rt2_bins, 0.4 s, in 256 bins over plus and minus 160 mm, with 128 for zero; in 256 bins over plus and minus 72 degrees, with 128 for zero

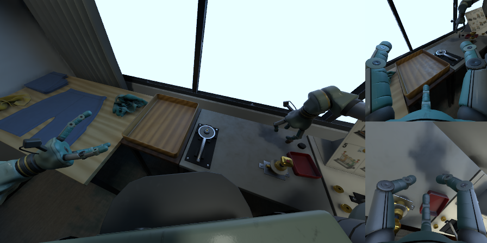R 429 -560 114, 14 -11 -98, -38 -92 5, 48, tips 0 -32 146, 28 16 147, -28 16 146. L 360 252 274, 54 -84 -7, -80 -54 28, 142, tips 0 82 147, 71 -41 147, -71 -41 147. Base. Camera 101 -8 616, 66 -6 -75, -9 -100 0

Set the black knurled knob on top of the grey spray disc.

0 108 48 125 137 138 159 168 128 128 128 128 128 128 128 128 128 128 128 128 128 128 128 0 128 128 128 128 128 128 128 128 128 128 128 128
